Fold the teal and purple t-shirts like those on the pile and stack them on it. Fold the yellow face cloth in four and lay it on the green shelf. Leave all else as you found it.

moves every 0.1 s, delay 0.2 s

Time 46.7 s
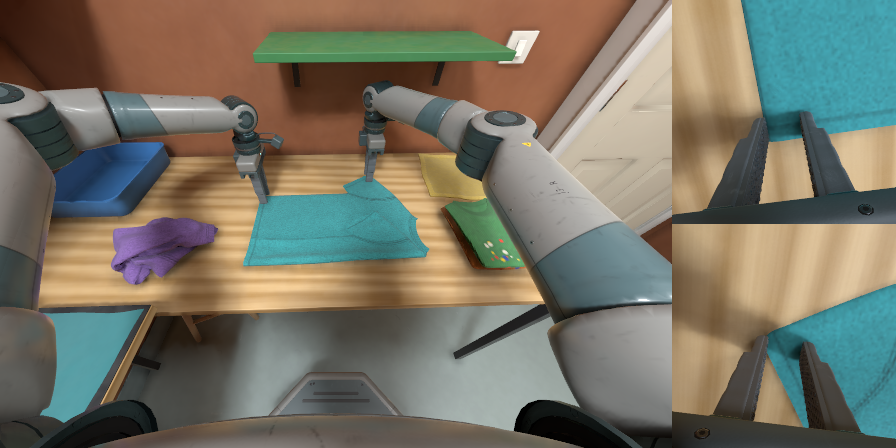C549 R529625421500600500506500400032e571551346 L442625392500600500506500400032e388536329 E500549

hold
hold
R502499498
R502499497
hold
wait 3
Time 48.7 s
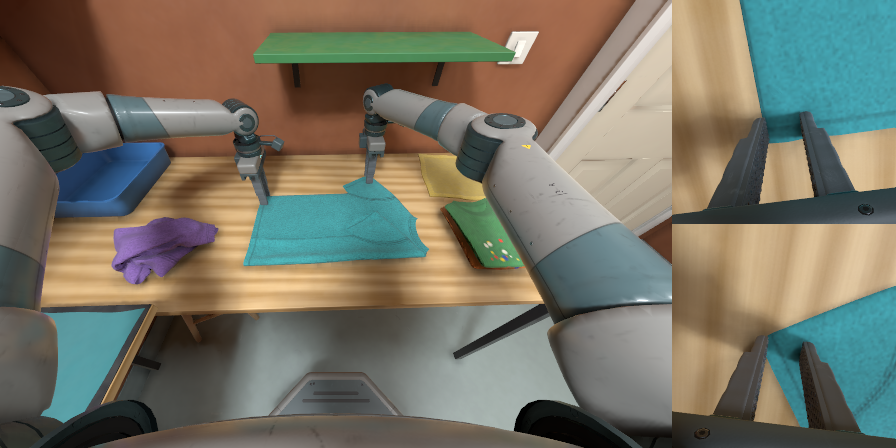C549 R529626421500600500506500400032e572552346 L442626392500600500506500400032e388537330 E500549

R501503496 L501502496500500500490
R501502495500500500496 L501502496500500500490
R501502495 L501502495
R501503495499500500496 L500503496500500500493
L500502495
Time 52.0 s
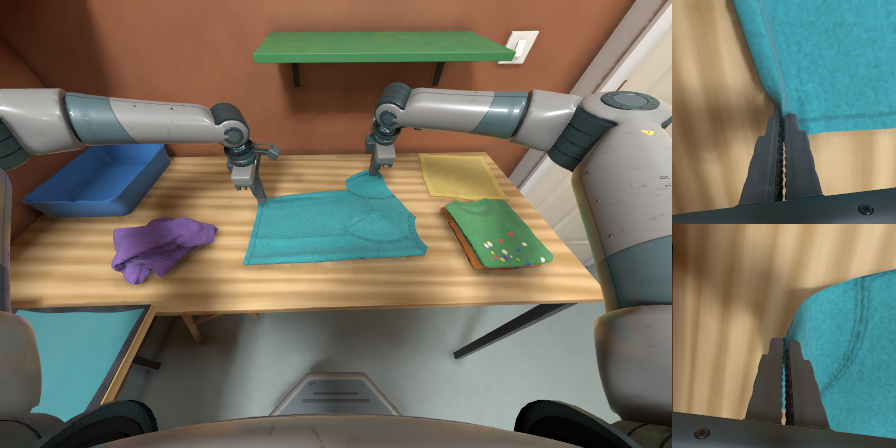C549 R530610408498592539505539408004e604540337 L442620385498598520506520402004e378532322 E500549

R503486468503500500500 L501493488509500501500e493495493
R502488467502500500500 L501494488508500501500e493494493
R502489466502500500500 L501494488508500501500
R502493465e511493493 L501496487508500500500
R502495465501500500500e511493493 L501497487508500500500
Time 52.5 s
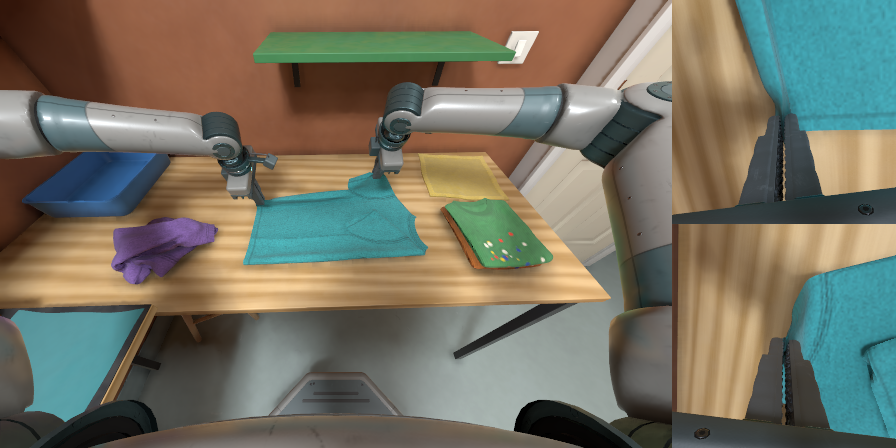C549 R531603395498589545505545411004e612536333 L442618381498594533506533406004e373529317 E500549

R502498464501500500500 L501498487507500500500
R502501464 L501499487507500501500
R502503465501500500500 L501499487507500501500
R502504466 L501499488507500500500
R501505467 L501499488506500500500
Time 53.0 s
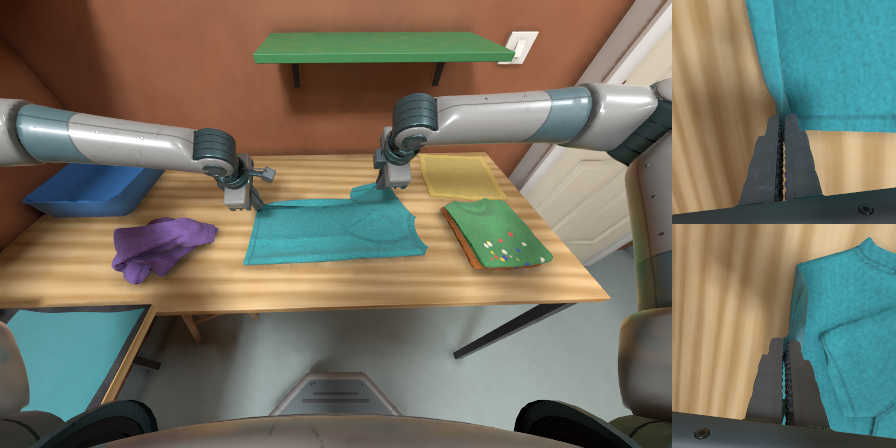C549 R532602378497588547505548412004e617534330 L443617375497590544505544411004e370530315 E500549

R502507468501500500500 L500500488506500500500
R502511469 L501502489506500500500
R502514471 L501503489506500500500
R502516474 L501504490505500501500
R501517477501500500500 L501505492505500501500
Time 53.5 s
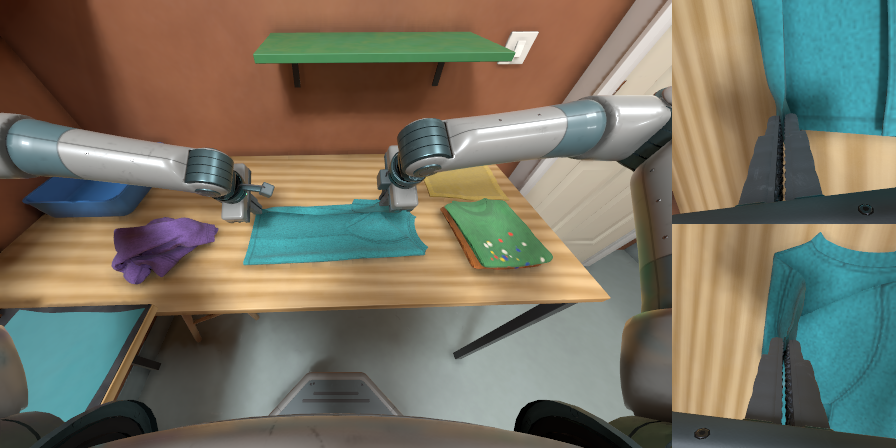C549 R533604366497587549505549413004e619535329 L443617371497586552505552415004e368532313 E500549

R501519481e498511503 L501505493505500500500
R501520485 L501505494504500500500
R501520488 L500505495504500500500
R501521489 L500507496
R500521492 L500507497503500500500
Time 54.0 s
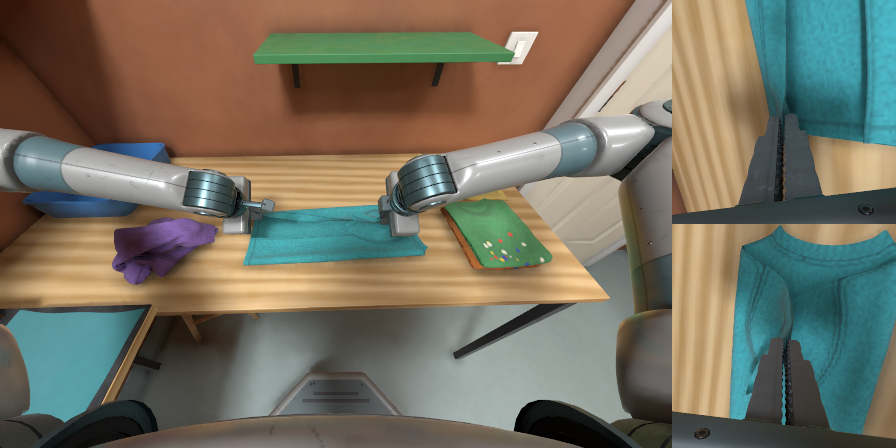C549 R533613357497587550505550414004e619540330 L443620367497581558505558419004e367536314 E500549

R500520493 L500506497503500500500
R500513496
hold
hold
hold
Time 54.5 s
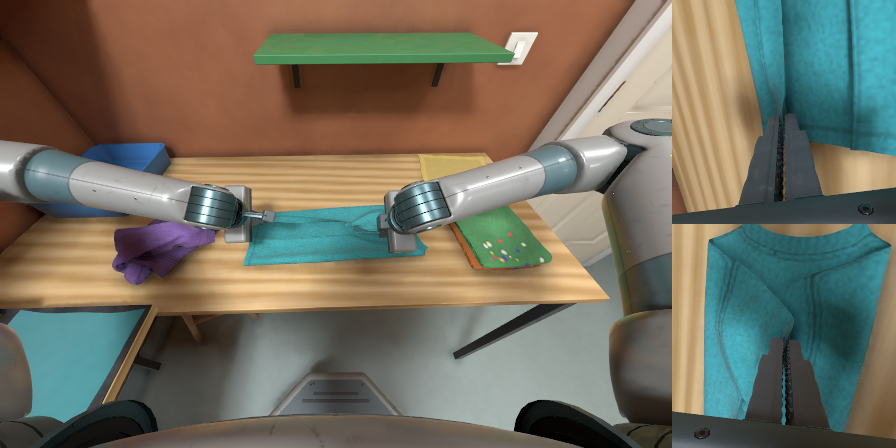C549 R534622353497587550505550413004e618547331 L443623366496579561505561421004e367540314 E500549

hold
hold
R500499500
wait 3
R500499499500500500516 L501499500500500500516
hold
hold
